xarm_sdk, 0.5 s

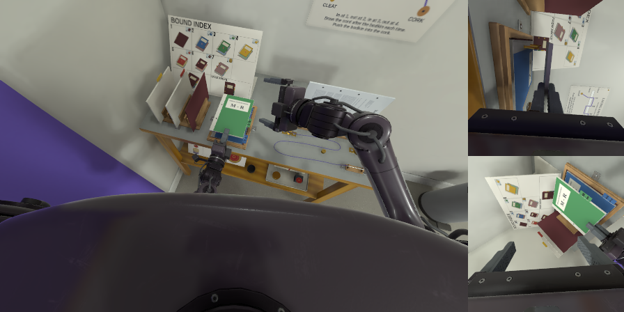R 503 -66 280, 67 56 -50, -60 0 -80, 110. L 517 65 67, 98 -20 1, -1 0 100, 5. Base. Camera 115 4 706, 42 3 -91, 8 -100 0
right.set_servo_cartesian([502.7, -65.7, 280.1, -122.0, 19.7, -62.1])
right.set_gripper_position(850)
left.set_servo_cartesian([516.9, 65.4, 67.0, 89.7, 0.0, 78.5])
left.set_gripper_position(41)
base.move(0.0, 0.0, 0.0)

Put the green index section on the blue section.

right.set_servo_cartesian([502.4, -65.7, 280.2, -122.0, 19.6, -62.0])
left.set_servo_cartesian([516.6, 67.1, 57.0, 89.7, 0.0, 78.5])
left.set_gripper_position(3)
base.move(0.1, 0.1, 0.0)
